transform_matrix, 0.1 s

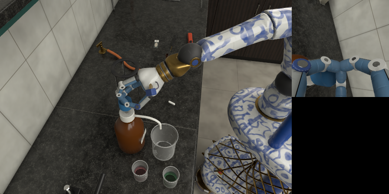R 269 652 294, 27 84 -48, 89 -3 45, 0, tips 0 -7 132, 6 2 133, -4 4 133. Camera -149 806 828, 55 -33 -77, -54 -84 -3
matrix: -0.359 0.894 0.270 0.269 0.546 -0.033 0.837 0.652 0.757 0.447 -0.476 0.294; gripper: 0.000; thumb: 0.000 -0.007 0.132; index: 0.006 0.002 0.133; middle: -0.004 0.004 0.133

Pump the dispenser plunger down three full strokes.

matrix: -0.358 0.894 0.269 0.269 0.546 -0.034 0.837 0.652 0.758 0.447 -0.476 0.277; thumb: 0.000 0.000 0.126; index: -0.007 -0.005 0.123; middle: 0.008 -0.004 0.123
